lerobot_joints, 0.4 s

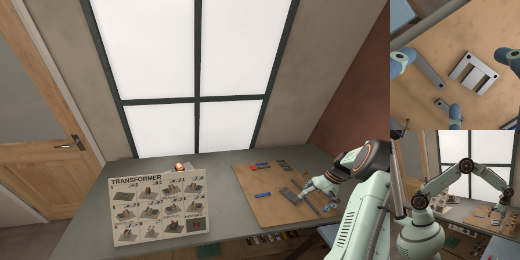R joints 54 48 79 12 62 -90, 351 -431 85, -1 22 -98, 87 48 10, 108, tips 0 -62 147, 53 31 147, -54 31 147. Torso joints 321. Base. Camera 56 198 734, 84 -11 -53, -13 -99 0
{"j1.pos": 53.7, "j2.pos": 47.8, "j3.pos": 79.2, "j4.pos": 11.6, "j5.pos": 61.6, "j6.pos": -89.7, "grip.pos": 76, "thumb_x.pos": 0.0, "thumb_y.pos": -61.6, "thumb_z.pos": 146.9, "index_x.pos": 53.1, "index_y.pos": 31.2, "index_z.pos": 146.8, "middle_x.pos": -54.1, "middle_y.pos": 30.9, "middle_z.pos": 146.6, "t1.pos": 321.0, "forward.pos": 0.0, "left.pos": 0.0, "turn_left.pos": 0.0}

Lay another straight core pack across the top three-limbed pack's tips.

{"j1.pos": 54.6, "j2.pos": 48.4, "j3.pos": 78.0, "j4.pos": 11.3, "j5.pos": 62.0, "j6.pos": -91.9, "grip.pos": 76, "thumb_x.pos": 0.0, "thumb_y.pos": -61.7, "thumb_z.pos": 146.9, "index_x.pos": 53.0, "index_y.pos": 30.8, "index_z.pos": 146.9, "middle_x.pos": -53.8, "middle_y.pos": 30.7, "middle_z.pos": 146.7, "t1.pos": 321.0, "forward.pos": 0.0, "left.pos": 0.1, "turn_left.pos": 0.0}
